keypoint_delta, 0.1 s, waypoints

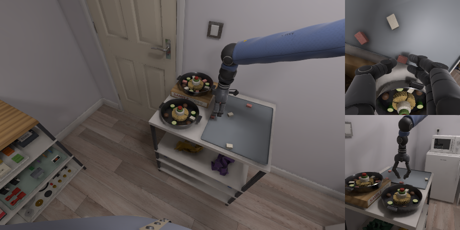R 259 669 633, 0 100 0, -17 0 -99, 26, tips 0 -25 176, 15 24 178, -15 23 178. Camera 738, 0 75 67, 100 0 0

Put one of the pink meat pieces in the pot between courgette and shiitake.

R499509500503500512499500487t500493500i500507500m500507500
